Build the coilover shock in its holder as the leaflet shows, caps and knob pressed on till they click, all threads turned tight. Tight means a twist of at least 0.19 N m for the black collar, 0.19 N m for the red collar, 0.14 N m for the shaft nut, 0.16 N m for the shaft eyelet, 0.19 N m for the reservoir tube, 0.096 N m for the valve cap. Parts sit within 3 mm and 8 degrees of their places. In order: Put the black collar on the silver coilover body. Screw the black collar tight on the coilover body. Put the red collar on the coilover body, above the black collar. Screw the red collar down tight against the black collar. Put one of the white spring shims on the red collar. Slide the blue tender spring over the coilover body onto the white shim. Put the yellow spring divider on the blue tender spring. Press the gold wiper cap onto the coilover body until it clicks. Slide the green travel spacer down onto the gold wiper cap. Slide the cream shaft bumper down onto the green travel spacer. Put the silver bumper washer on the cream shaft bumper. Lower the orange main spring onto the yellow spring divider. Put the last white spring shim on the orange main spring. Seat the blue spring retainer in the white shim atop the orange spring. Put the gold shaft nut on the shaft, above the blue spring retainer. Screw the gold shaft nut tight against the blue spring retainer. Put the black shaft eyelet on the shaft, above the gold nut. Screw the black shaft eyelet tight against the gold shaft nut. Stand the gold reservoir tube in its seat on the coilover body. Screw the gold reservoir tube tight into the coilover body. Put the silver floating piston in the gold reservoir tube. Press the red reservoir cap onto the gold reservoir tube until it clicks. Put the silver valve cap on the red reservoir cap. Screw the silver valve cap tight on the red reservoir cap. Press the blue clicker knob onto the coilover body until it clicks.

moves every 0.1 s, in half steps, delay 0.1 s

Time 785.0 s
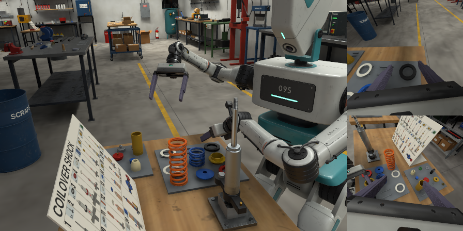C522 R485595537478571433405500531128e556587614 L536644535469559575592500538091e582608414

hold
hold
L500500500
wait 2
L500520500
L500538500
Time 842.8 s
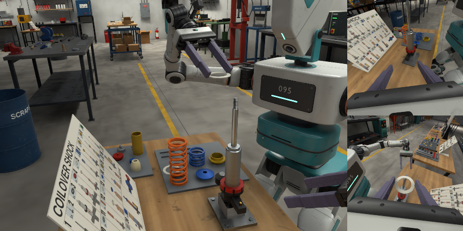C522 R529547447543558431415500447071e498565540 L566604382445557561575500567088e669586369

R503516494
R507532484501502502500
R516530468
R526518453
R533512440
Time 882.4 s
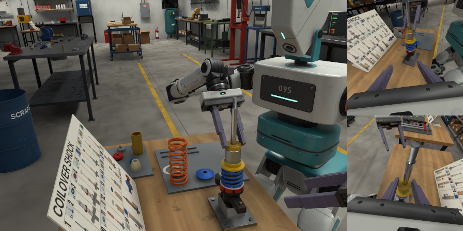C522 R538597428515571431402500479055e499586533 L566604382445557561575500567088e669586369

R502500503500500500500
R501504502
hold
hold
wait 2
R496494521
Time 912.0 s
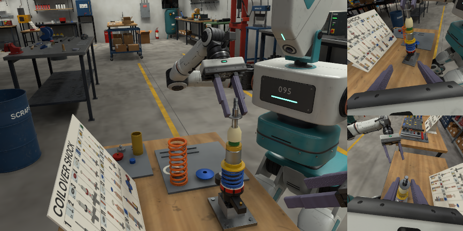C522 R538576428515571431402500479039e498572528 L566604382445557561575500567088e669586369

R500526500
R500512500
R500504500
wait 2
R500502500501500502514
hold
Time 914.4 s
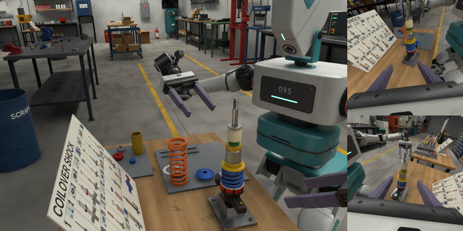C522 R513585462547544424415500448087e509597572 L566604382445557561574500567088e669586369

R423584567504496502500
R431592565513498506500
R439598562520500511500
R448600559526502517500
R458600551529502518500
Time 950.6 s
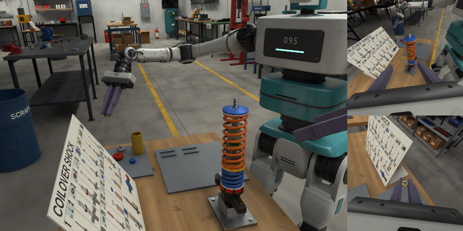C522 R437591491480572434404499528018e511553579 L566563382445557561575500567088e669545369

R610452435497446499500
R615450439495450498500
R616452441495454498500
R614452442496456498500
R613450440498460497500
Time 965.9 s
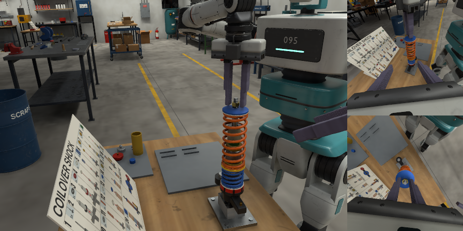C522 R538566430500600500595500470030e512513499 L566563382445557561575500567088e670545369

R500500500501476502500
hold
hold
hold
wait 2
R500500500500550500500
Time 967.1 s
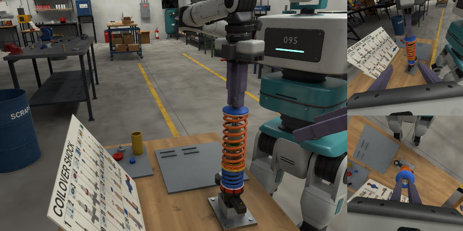C522 R538566430500600501529501404018e513509499 L566563382445557561575500567088e670545369

R502500499498614501500
R500500500500614500500
R499500498500616500500
R499500498500616500500
R501500497498614501500
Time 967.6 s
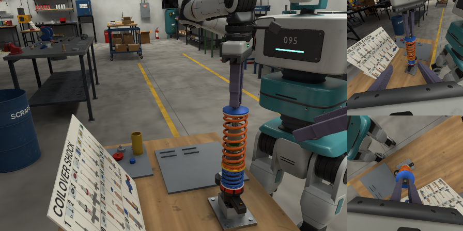C522 R538566430500600501436501423018e515505500 L566563382445557561575500567088e669545369

R501500497498614501500e508474507
R501500497500614500500
R499500498500614500500
R499500498498616501500
R499500498498616501500
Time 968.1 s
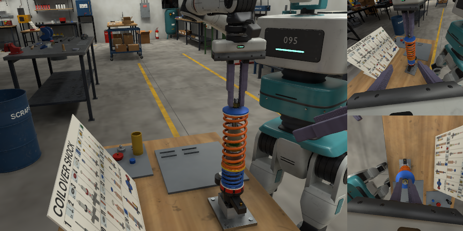C522 R538566430500600500402500520018e517499502 L566563382445557561575500567088e670545369

R499500498500614500500e515472503
R499500498501614502500
R500502500501614502500
R500502500501614502500
R500502500501616502500
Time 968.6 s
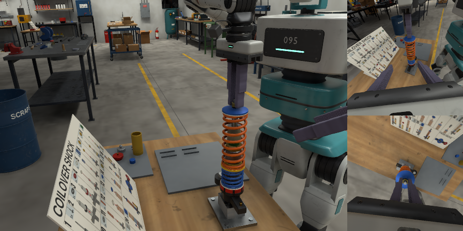C522 R538566430500600500473500596018e521492502 L566563382445557561575500567088e670545369

R499500498500616500500
R499500498500614500500
R499500498500606500512
R500500500500566500500
R500500500500522500500
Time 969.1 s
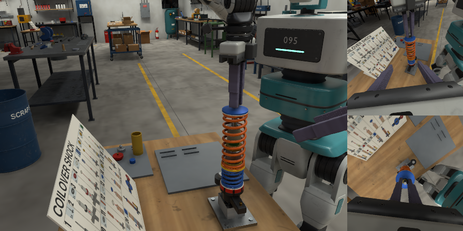C522 R538566430500600500570500571018e526486503 L566563382445557561575500567088e670545369

hold
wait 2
R500500500500500500500
hold
hold
R500500500500452500500
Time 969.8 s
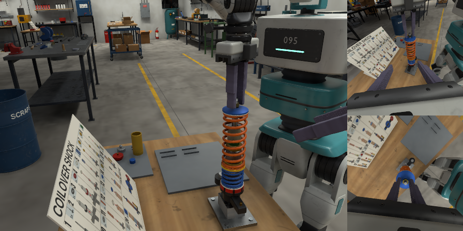C522 R538566430500600500568500574030e526486503 L566563382445557561575500567088e670545369

R500500500500404500500e484518500
R498502501500386500500
R500500500500386500500
R500500500500386500500
R500500500500386500500
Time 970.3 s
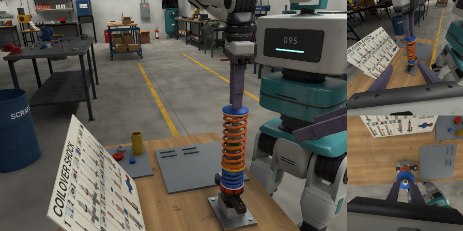C522 R538566430500600500468500595030e521493502 L566563382445557561575500567088e670545369

R500500500500386500500
R500500500500386500500
R500500500500386500500
R500502500500386500500e490518499
R500502500500386500500
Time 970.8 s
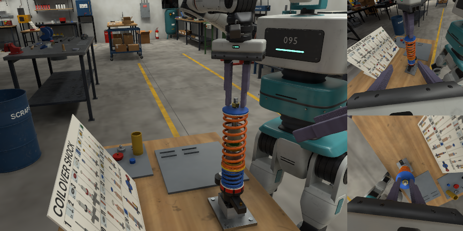C522 R538566430500600500403500526030e517499501 L566563382445557561575500567088e670545369

R500500500500384500500
R500500500500384500500
R500500500500386500500
R500500500502386499500
R500500500502386499500
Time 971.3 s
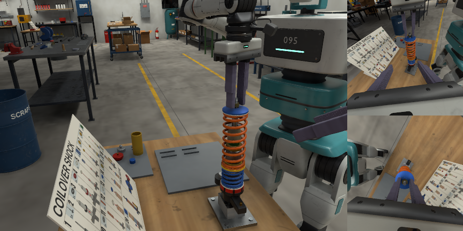C522 R538566430500600500433500426030e514506500 L566563382445557561575500567088e670545369

R500500500500386500500e496512498
R500500500500386500500
R500500500500386500500
R500502500500386500500
R500500500500386500500
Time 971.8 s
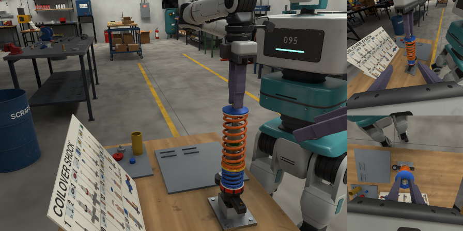C522 R538566430500600500544500410030e513510499 L566563382445557561575500567088e670545369

R502500499500386500500
R500500500500386500500
R500500500500394500470
R500500500501434502500
R501500502501476502500
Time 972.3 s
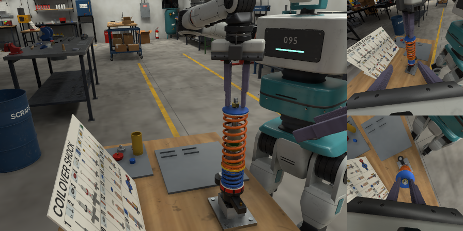C522 R538566430500600500596500473022e512514498 L566563382445557561575500567088e670545369

R500500500
hold
hold
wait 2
R500500500500548500500e502488503
R500500500500598500500
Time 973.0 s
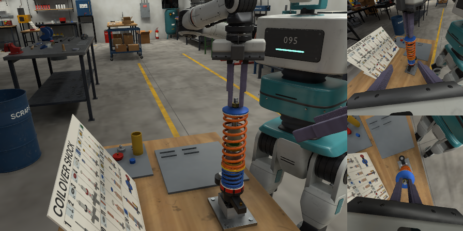C522 R538566430500600500592500460018e513513498 L566563382445557561575500567088e670545369

R500500500500614500500
R500500500500614500500
R500500500500614500500
R502500499500614500500
R502500499500614500500
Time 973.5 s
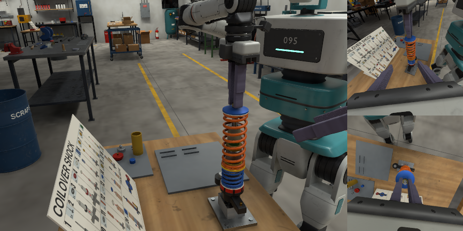C522 R538566430500600500496500400018e513509499 L566563382445557561575500567088e669545369

R502500499500614500500e506478506
R502500499500614500500
R499500498498614501500
R499500498498614501500
R499500498500614500500
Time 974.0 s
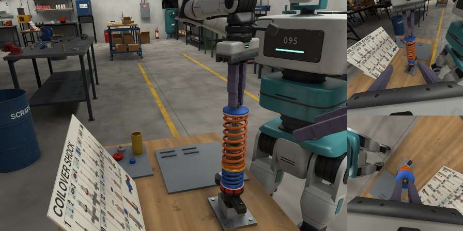C522 R538566430500600501410500457018e515504500 L566563382445557561575500567088e669545369

R501500497500614500500
R499500498498614501500e510472506
R500500500498616501500
R500500500498616501500
R499500498500614500500
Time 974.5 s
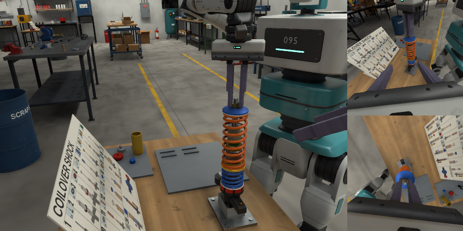C522 R538566430500600500414500551018e517498502 L566563382445557561575500567088e669545369

R499500498500614500500
R499500498501614502500
R500500500501614502500
R499500498501614502500e523468503
R499500498501614502500
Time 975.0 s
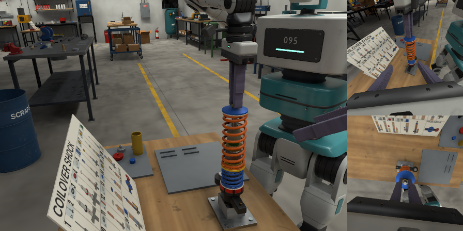C522 R538566430500600500516500599018e522491502 L566563382445557561575500567088e669545369

R499500498501614502500
R500500500500606500512
R500500500498566501500
hold
R500500500500502500500
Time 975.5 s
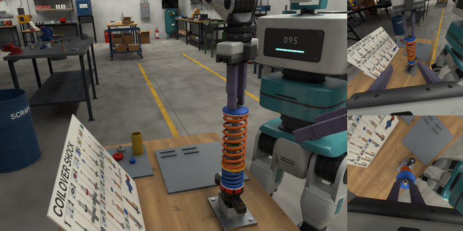C522 R538566430500600500571500571030e526486503 L566563382445557561575500567088e670545369

hold
hold
R500500500500452500500
R500500500500404500500
R498502501500388500500
R500500500500386500500
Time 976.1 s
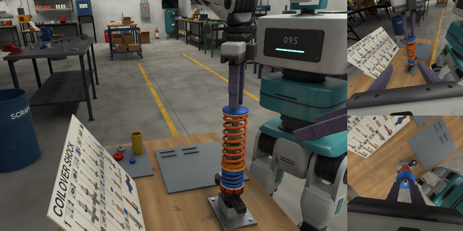C522 R538566430500600500521500598030e522490503 L566563382445557561575500567088e670545369

R500500500500384500500
R500500500500386500500
R500500500500386500500e489520497
R500500500500386500500
R500500500500386500500
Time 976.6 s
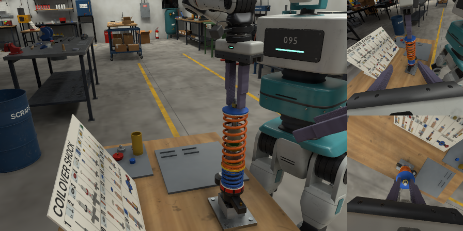C522 R538566430500600500423500564030e518497502 L566563382445557561575500567088e669545369

R500500500500386500500
R500500500500386500500
R500500500500386500500
R500502500500386500500
R500500500500386500500e494516497
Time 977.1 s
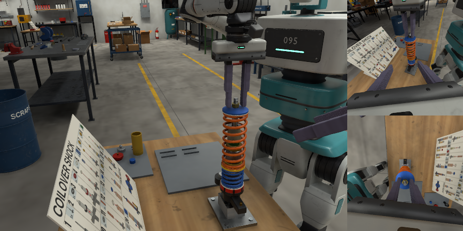C522 R538566430500600500404500471030e515504501 L566563382445557561575500567088e669545369

R500500500500384500500
R500500500500384500500
R500500500500386500500
R500500500502386499500
R502500499502386499500
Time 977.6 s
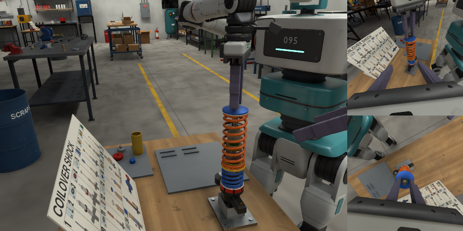C522 R538566430500600500492500400030e513509500 L566563382445557561575500567088e670545369

R500502500500386500500e498510497
R500500500500386500500
R500500500500386500500
R500500500500386500500
R500500500500394500470
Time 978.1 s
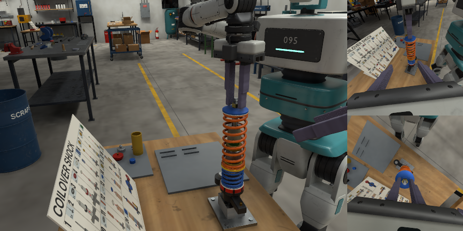C522 R538566430500600500579500438030e512513499 L566563382445557561575500567088e670545369

R500500500500434500500
R500500500500476500500
hold
hold
hold
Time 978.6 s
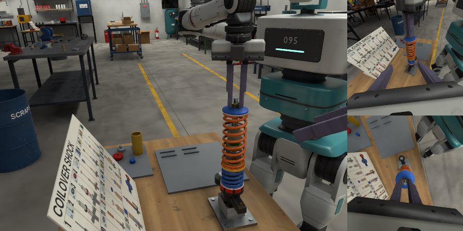C522 R538566430500600500597500475018e512514498 L566563382445557561575500567088e670545369

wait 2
R500500500500550500500
R500500500501598502500
R500500500501612502500
R500500500500614500500e503480505
R500502500500614500500
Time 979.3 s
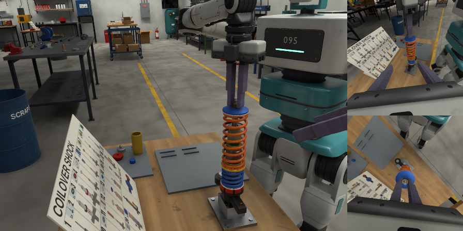C522 R538566430500600500558500419018e513511499 L566563382445557561575500567088e670545369

R502502499500614500500
R502500499500616500500
R502502499500616500500
R502502499500614500500
R500502500500614500500
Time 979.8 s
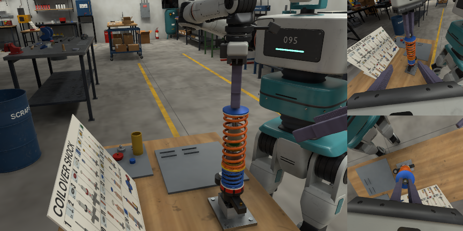C522 R538566430500600500445500416018e514507500 L566563382445557561575500567088e670545369

R499502498500614500500e507476505
R499502498500614500500
R501502497498614501500
R499502498498614501500
R499502498500616500500
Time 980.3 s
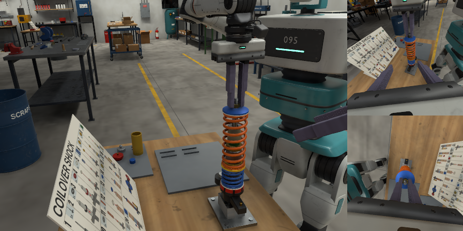C522 R538566430500600500400500510018e516501501 L566563382445557561575500567088e670545369

R499502498501616502500
R499502498501614502500
R499502498500614500500e516472505
R499502498500614500500
R500502500501614502500
